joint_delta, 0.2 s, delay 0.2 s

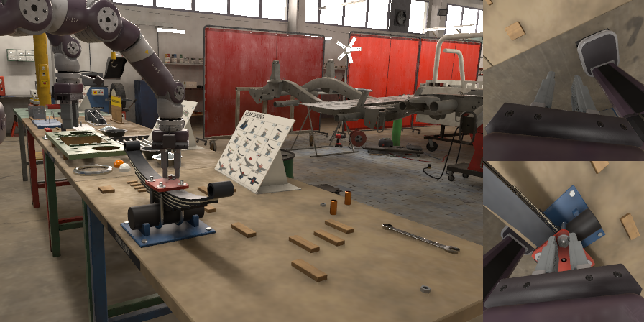R joints -22 62 16 54 0 47 141, 548 12 148, 0 0 -100, 88 -48 0, 23. L joints 21 1 43 108 -1 29 126, 338 296 265, -1 0 -100, -55 -84 0, 32. Torso joints 858. Base. Camera 120 -1068 425, 51 84 -20, 86 -52 2

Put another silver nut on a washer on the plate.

R501476477541500506502506 B500500500
